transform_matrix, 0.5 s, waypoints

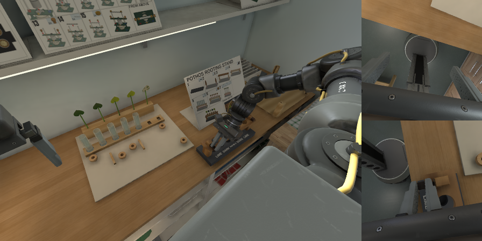R 348 -447 1003, 4 54 -84, 100 -7 1, 14. L 380 75 1348, 0 0 -100, 0 -100 0, 110. Base. Head -40 46. Camera 112 -52 1615, 53 -45 -72, -64 -77 0
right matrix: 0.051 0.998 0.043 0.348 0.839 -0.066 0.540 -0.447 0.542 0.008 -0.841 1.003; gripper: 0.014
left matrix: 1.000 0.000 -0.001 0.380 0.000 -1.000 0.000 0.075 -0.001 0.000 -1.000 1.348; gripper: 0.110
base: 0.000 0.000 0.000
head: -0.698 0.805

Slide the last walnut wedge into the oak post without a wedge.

right matrix: 0.055 0.998 0.037 0.349 0.837 -0.066 0.543 -0.446 0.544 0.001 -0.839 1.002; gripper: 0.029
left matrix: 1.000 0.000 -0.001 0.380 0.000 -1.000 0.000 0.076 -0.001 0.000 -1.000 1.349
